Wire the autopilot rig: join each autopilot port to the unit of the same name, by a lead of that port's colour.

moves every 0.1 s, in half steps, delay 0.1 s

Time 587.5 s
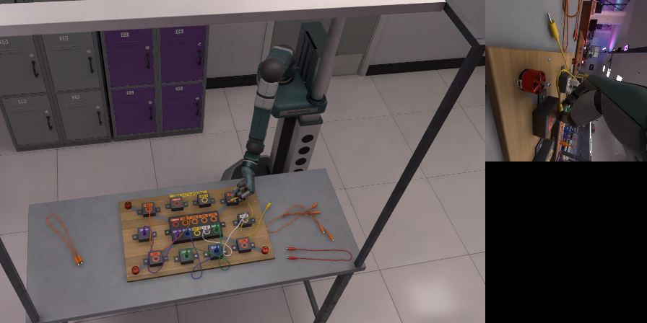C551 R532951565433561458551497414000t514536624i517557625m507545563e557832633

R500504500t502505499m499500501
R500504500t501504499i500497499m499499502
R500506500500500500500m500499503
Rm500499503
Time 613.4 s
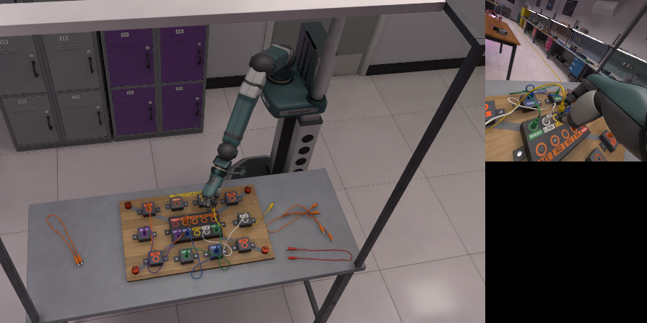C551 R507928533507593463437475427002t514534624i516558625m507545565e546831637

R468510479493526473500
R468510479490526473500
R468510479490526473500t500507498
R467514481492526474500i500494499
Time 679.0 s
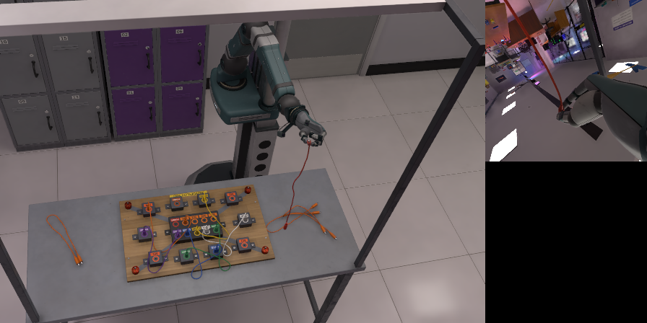C551 R578798514470461413595500468001t513536624i516559625m507544565e536798652

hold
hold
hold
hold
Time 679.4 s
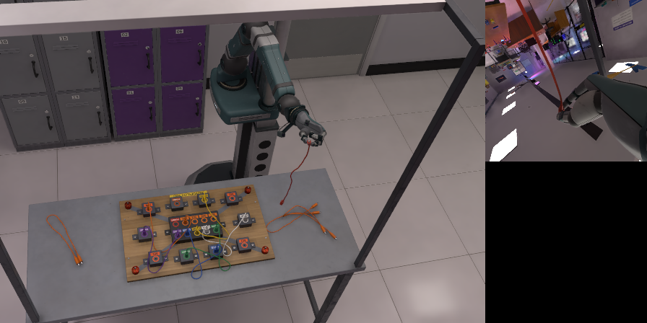C551 R578798514470461413595500468001t513536624i516559625m507544565e536798652

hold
B505500503
B515500508
B524500513
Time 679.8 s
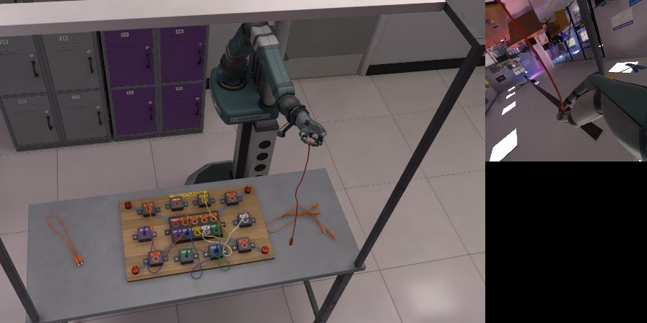C551 R578798514471461413595500468001t513536624i516559625m507544565e536798652

B523500511
B514500505
B513500501
B525500501
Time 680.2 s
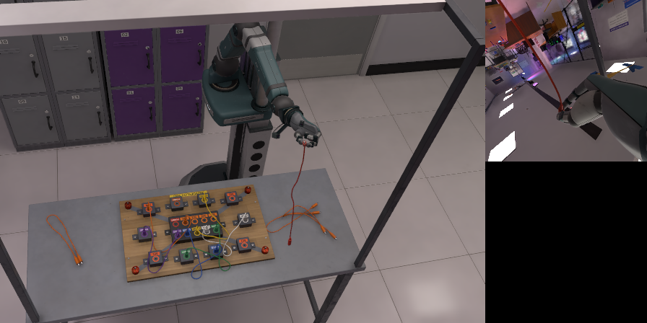C551 R574798513473461412596500471001t513536624i516559625m507544565e529798649

B540500501
B549500499
B548500499
B538500500
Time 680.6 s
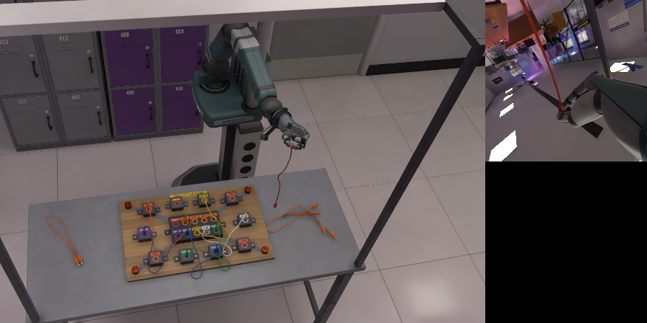C551 R561798508473461412596500471001t513536624i516559625m507544565e515798645

B522500500
B511500498
B514500493
B522500488
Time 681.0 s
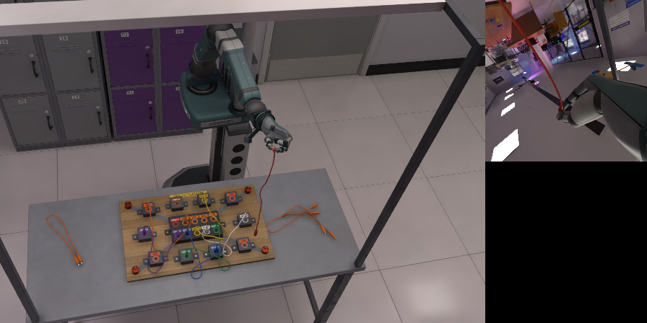C551 R550798505473461412596500471001t513536624i516559625m507544565e505798641

Rt501506498i500497500 B524500487
B514500491
Rt501507498i501496499
Ri501494498
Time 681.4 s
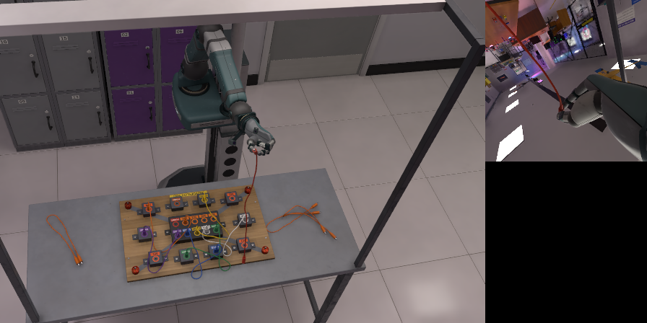C551 R535798501470461413595499468000t513537624i515560626m507544565e495798639

hold
hold
hold
hold
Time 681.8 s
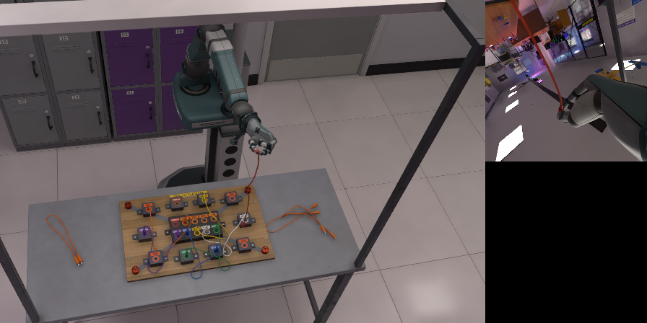C551 R537798501470461413595500468000t513537624i516559625m507544565e496798639

hold
hold
hold
hold
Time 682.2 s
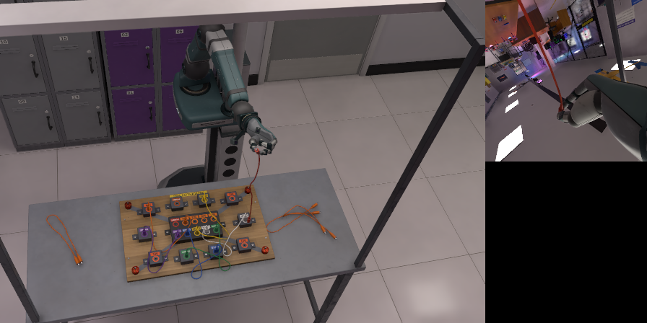C551 R538798502471461413595500468000t513537624i516559625m507544565e496798639

hold
hold
R497500501
hold
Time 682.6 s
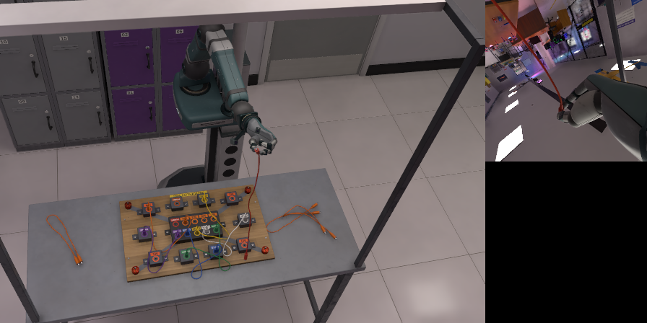C551 R538798502471461413595500468000t513537624i516559625m507544565e496798639

hold
R489498503500502500500
R475498504500504500500
R454498508500506500500
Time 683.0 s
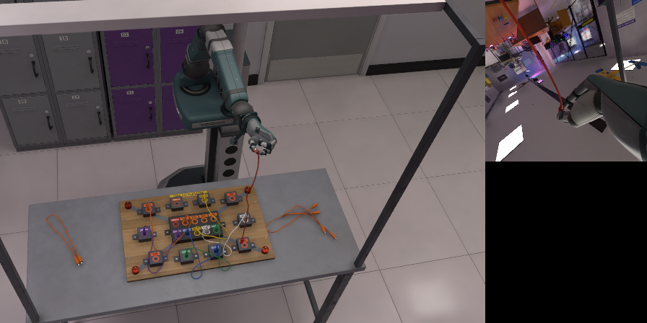C551 R537798502470461413595500468000t513537624i516559625m507544565e496797639

R437496512500508500500
R426496515500510500500
R421496516500512500500
R422498515500512500500
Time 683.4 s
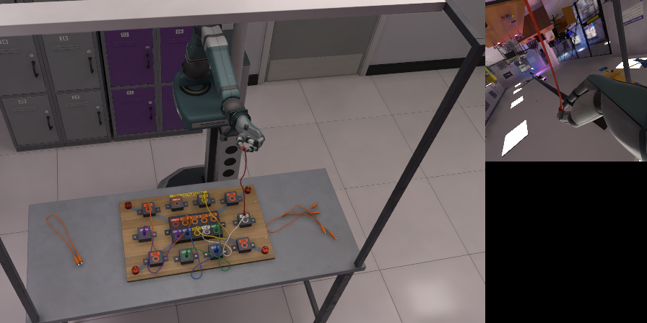C551 R525798504465461415593500462000t513537624i516559625m507544565e492795643

R420498514500512500500
R420498514500512500500
R419498515500512500500
R419498515500514500500
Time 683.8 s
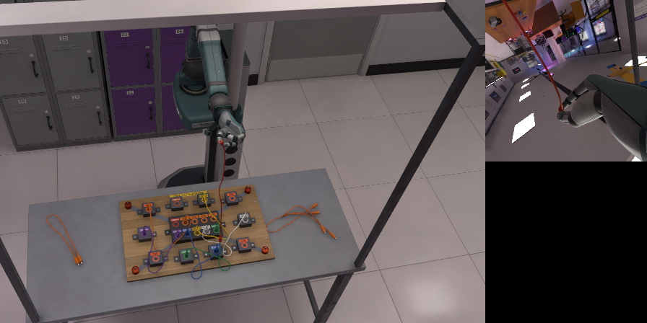C551 R509797507458461418589500455000t513537624i516559625m507544565e488793648

R420498514500514500500
R420498514500514500500
R419500513500514500500
R419498515500514500500
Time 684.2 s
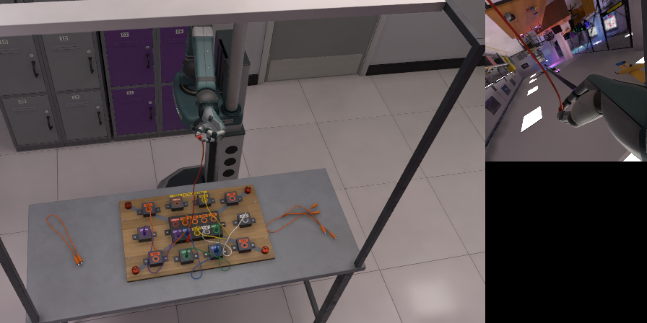C551 R493797510451461422585501447000t513537624i516559625m507544565e484791653

R419498515501514498500
R419498515501514498500
R420500514498514499500
R420500514500514500500
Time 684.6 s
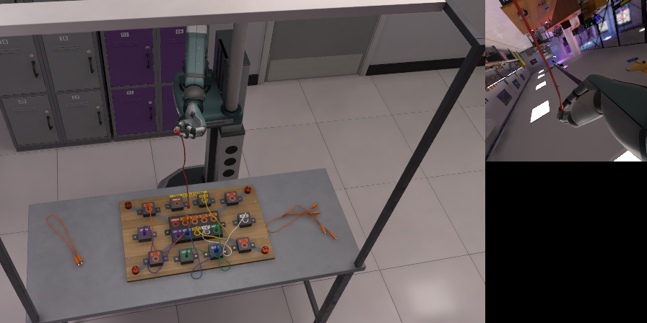C551 R476797514443461427579500439000t513537624i516559625m507544565e482790656

R420500514500514500500
R419500515500514500500
R419500515500514500500
R419500515500514500500
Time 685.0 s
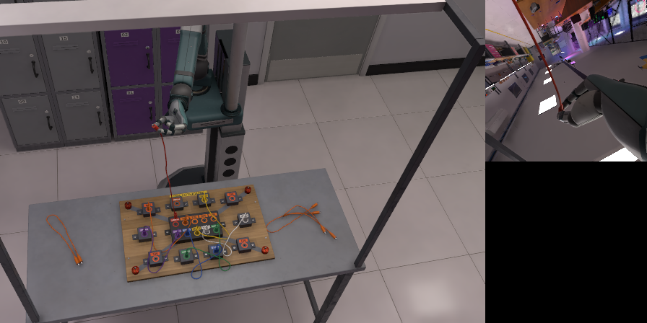C551 R460797517436461433572500431000t513537624i516559625m507544565e480790657

R419498515500514500500
R419498515500514500500
R419500513500514500500
R419502513500514500500
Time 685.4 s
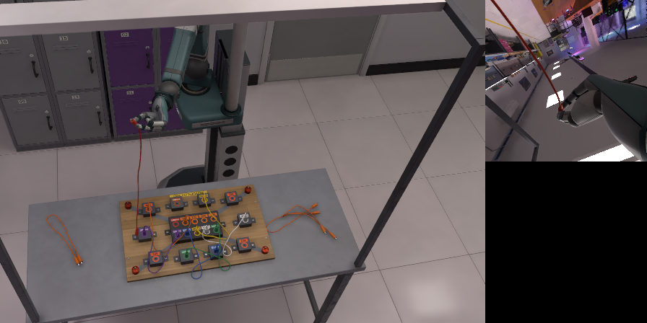C551 R444797520430461440565500424000t513537624i516559625m507544565e478790658

R420502514500514500500
R421506516500514500500
R421510516500514500500
R422518515501514498500
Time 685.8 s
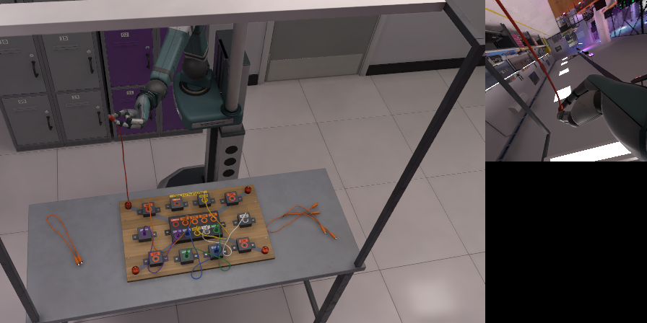C551 R427798523424461448557500418000t513537624i516559625m507544565e475790656

R425524514501512498500
R427532513501512498500
R429538514501512498500
R432544513499512497500
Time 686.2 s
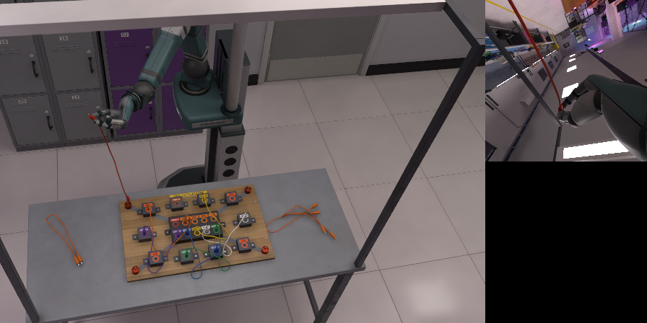C551 R412802525419462455549500413000t513537624i516559625m507544565e472791653

R437550512499510497500
R440552511501510498500
R443554511501510498500
R445556512502508497500
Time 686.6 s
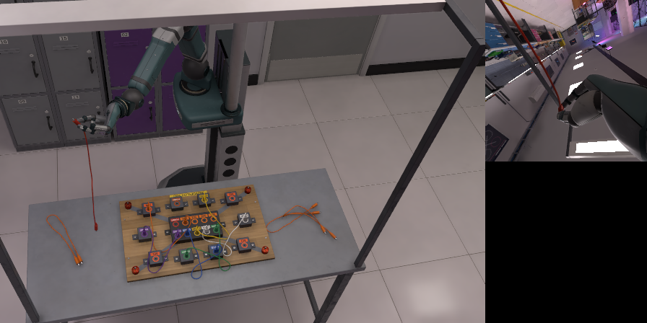C551 R399813528416463461542500409000t513537624i516559625m507544565e467794648

R445556512502508497500
R447556511500508496500
R454558510500506496500
R479562508502502492500
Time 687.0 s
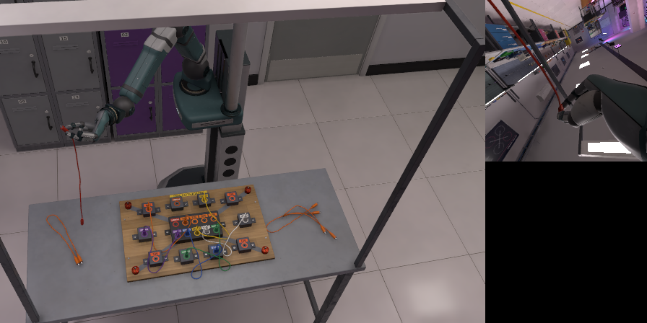C551 R387825530413466465537500407000t513537624i516559625m507544565e462797643

R504564505505498487500
R526562503508494482500
R539562504509492477500
R555558505511490474500
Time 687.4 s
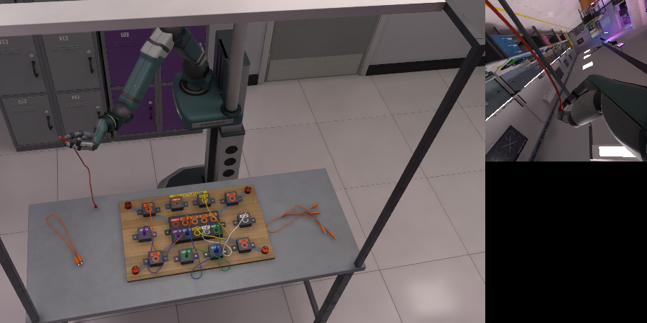C551 R387838531410475464538500407000t513537624i516559625m507544565e460799641

R568554503513488470500
R574550504514488469500t501507498i501494498
R575550502515488467500t501508498i501492498m500500499
R573550501516490465500t501509497i501491497
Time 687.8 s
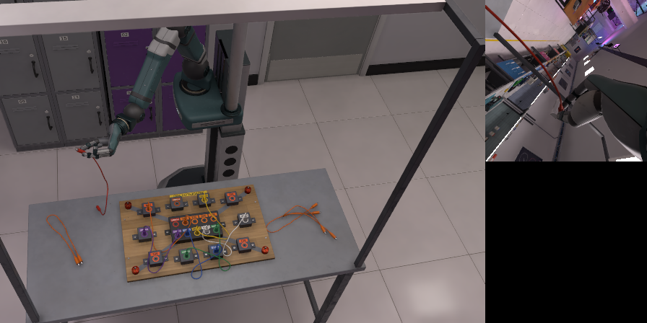C551 R400851531411496455545499411000t513537624i516559625m507544565e465796644

R572548500516492465500t502511497i502490497m500501498
R569544501516494465500t502512496i502489496
R563540500514496464500t502513496i502488496
R558536499512498463500
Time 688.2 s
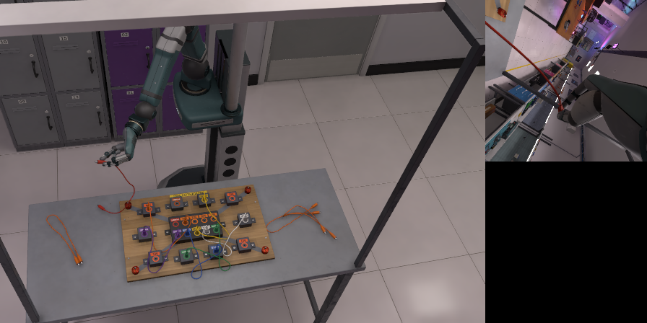C551 R415862532416524451550497413000t513538624i516559625m507545563e469794647

R554536499513500461500
R549532499513502461500t503512496
R545528498512506463500
R543526497511508462500t503510497i501490497
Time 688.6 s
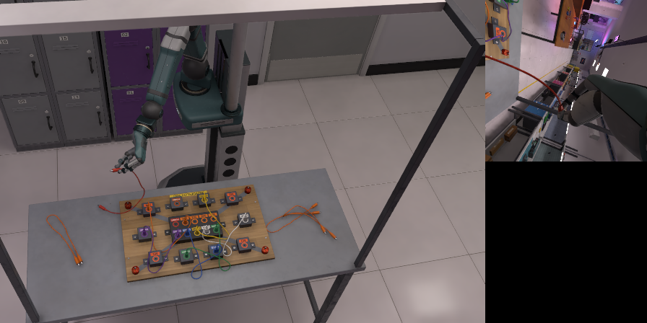C551 R426871532426550454548492413000t512538624i516559625m507545563e472793649

R541526496510508464500t503506498i501494498
R540528495511510465500t503505499i501495499
R540528495513512466500m500500501
R538528494513514466500t502506498
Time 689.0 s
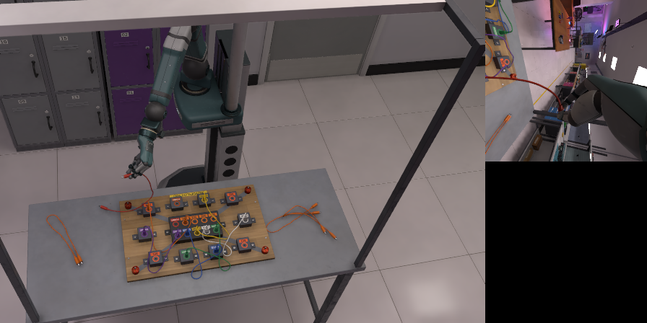C551 R435878532440571463540487409000t513537624i516559625m507545563e473793647

R537530496513514466500t501506498m500499502
R539530497510516467500
R538532499510518467500
R536534502508520467500
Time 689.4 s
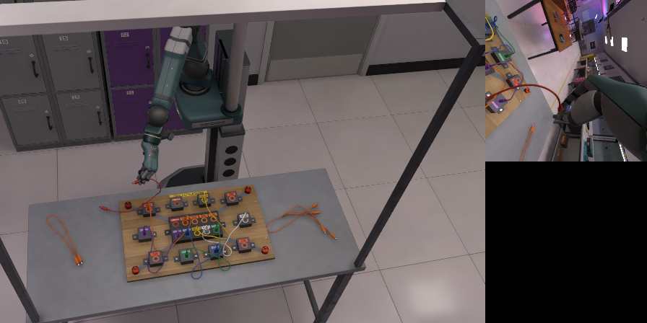C551 R443884531456586476527487405000t513537624i516559626m507544565e473795644

R534536506507522469500
R532538509504522470500
R531538511502524469500
R530538515499526469500
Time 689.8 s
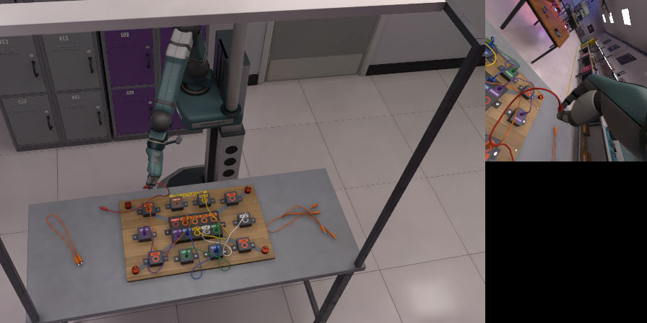C551 R451892533474596486509488401000t513537624i516559626m507544565e474796641

R527534518497524473500
R516522512498514483500
R507508504
hold
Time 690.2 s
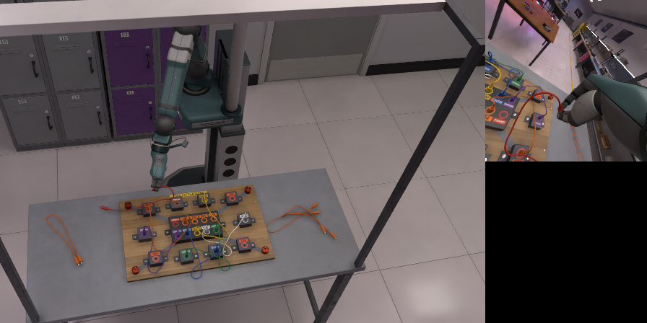C551 R456899536490599488491487401000t513537624i516559626m507544565e474797639

hold
R509514512497510489500
R517530522493522477500
R521538528490526473500
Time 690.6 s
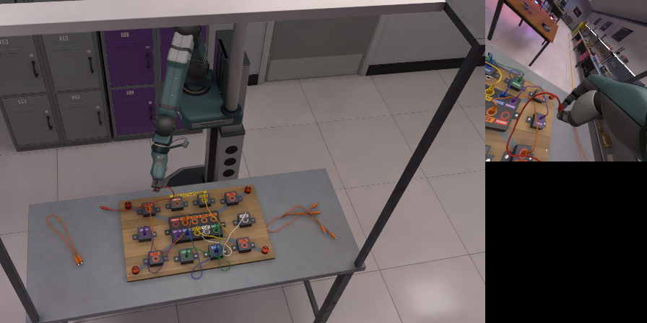C551 R457901537493599488488487402000t513537624i516559626m507544565e474797639

R520540530490526473500
R520540533488526472500
R520540533488526472500
R519540534488524472500
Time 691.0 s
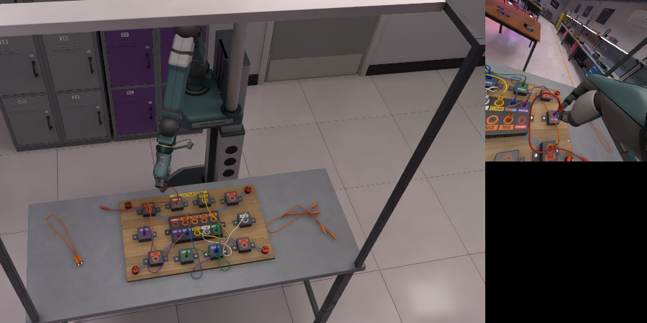C551 R462909543509598480466484407000t513537624i516559626m507544565e474797639

R518540533488524472500
R519540534488524472500
R519542534488524472500
R520544533489522471500
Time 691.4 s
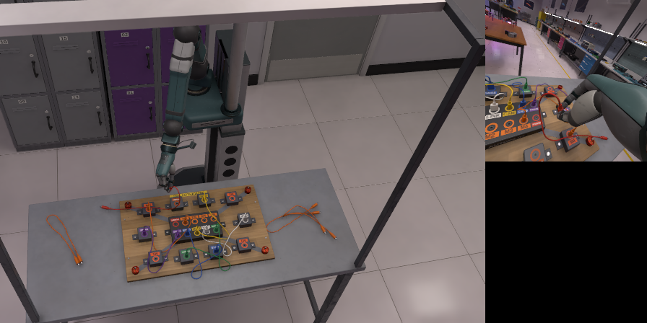C551 R467917549524592469447485417000t513537624i516559626m507544565e474799636

R520550533489522471500
R515562530489520475500
R508574521493516480500
R501574510495510488500
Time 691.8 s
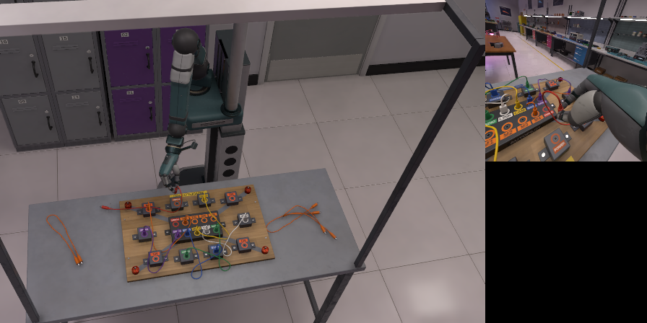C551 R471928556536583457432491427000t513537624i516559626m507544565e474804627

R497566501
R497548498
R497530498
R497514501
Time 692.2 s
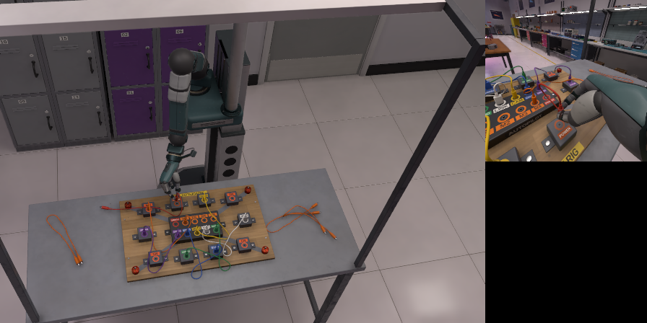C551 R471941556538580454429494430000t513537624i516559626m507544565e472816615

R497504501
hold
hold
R502504504499502497500
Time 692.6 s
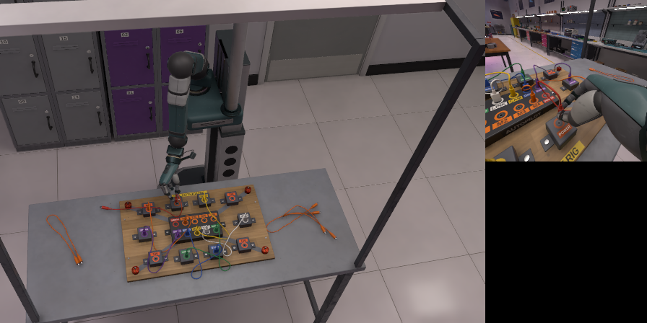C551 R471943556538580454429494430000t513537624i516559626m507544565e471817613

R503508506496504495500
R503510506494504494500
R504508505494504494500t502506499i500493498
R502508504
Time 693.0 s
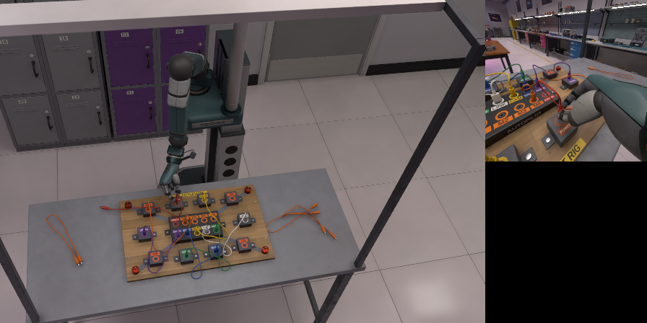C551 R471944557539578451427494432000t513537624i516559626m507544565e471819612

R501506503
R500506500
R500504500
hold
